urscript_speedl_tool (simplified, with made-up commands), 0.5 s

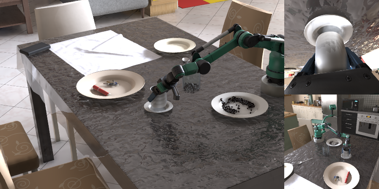R 18 828 1630, -45 77 46, -72 0 -70, 62. Camera 884, -2 45 89, 100 5 0

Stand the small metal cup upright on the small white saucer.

speedl(in_tool([0.016, 0.000, 0.018, 0.00, 0.00, 0.00]), a=5)
rq_move(0)
